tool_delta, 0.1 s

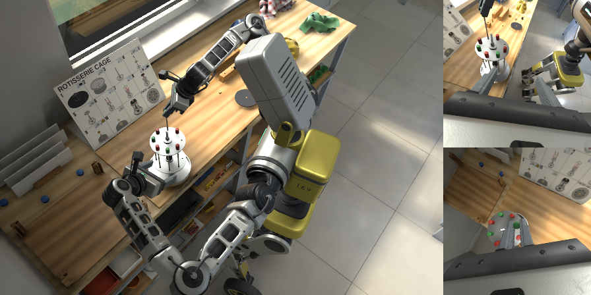R -126 959 829, -51 86 0, -1 -1 100, 12. L -123 964 591, 43 57 69, 85 0 -53, 80. Base. Camera 1276, 5 81 58, 100 -7 0

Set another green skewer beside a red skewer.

R481499533500500500488 L500500500 B500500500
